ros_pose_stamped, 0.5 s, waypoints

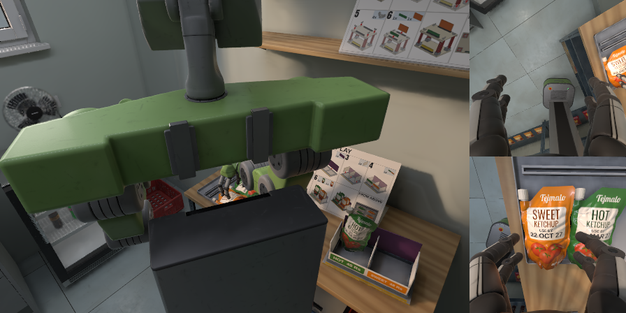R 590 -178 92, -6 -3 -100, 53 -85 0, 88, tips 18 -52 147, 18 52 147, -18 52 146, -18 -52 147. L 610 171 281, 0 0 -100, 0 -100 0, 126, tips 18 74 147, 18 -74 147, -18 -74 147, -18 74 147. Base. Camera -405 70 931, 81 -21 -54, -29 -96 -5
right_pose: {position: {x: 0.5896, y: -0.1778, z: 0.0919}, orientation: {x: 0.960, y: 0.278, z: -0.031, w: 0.008}}
right_gripper: {position: 0.0881}
right_thumb: {thumb_x: 0.0184, thumb_y: -0.0520, thumb_z: 0.1465}
right_index: {index_x: 0.0184, index_y: 0.0521, index_z: 0.1466}
right_middle: {middle_x: -0.0184, middle_y: 0.0520, middle_z: 0.1462}
right_ring: {ring_x: -0.0184, ring_y: -0.0521, ring_z: 0.1465}
left_pose: {position: {x: 0.6097, y: 0.1707, z: 0.2809}, orientation: {x: -1.000, y: 0.000, z: -0.001, w: 0.001}}
left_gripper: {position: 0.1261}
left_thumb: {thumb_x: 0.0184, thumb_y: 0.0740, thumb_z: 0.1466}
left_index: {index_x: 0.0184, index_y: -0.0741, index_z: 0.1465}
left_middle: {middle_x: -0.0184, middle_y: -0.0741, middle_z: 0.1465}
left_ring: {ring_x: -0.0184, ring_y: 0.0741, ring_z: 0.1465}
base: {forward: 0.0000, left: 0.0000, turn_left: 0.000}

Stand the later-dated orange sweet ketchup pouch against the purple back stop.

right_pose: {position: {x: 0.5891, y: -0.1729, z: 0.0614}, orientation: {x: 0.960, y: 0.278, z: -0.033, w: 0.009}}
right_gripper: {position: 0.0879}
right_thumb: {thumb_x: 0.0183, thumb_y: -0.0526, thumb_z: 0.1460}
right_index: {index_x: 0.0184, index_y: 0.0524, index_z: 0.1468}
right_middle: {middle_x: -0.0184, middle_y: 0.0517, middle_z: 0.1462}
right_ring: {ring_x: -0.0184, ring_y: -0.0526, ring_z: 0.1468}
left_pose: {position: {x: 0.6123, y: 0.1735, z: 0.2792}, orientation: {x: -1.000, y: 0.000, z: 0.000, w: 0.000}}
base: {forward: 0.0006, left: 0.0008, turn_left: 0.001}
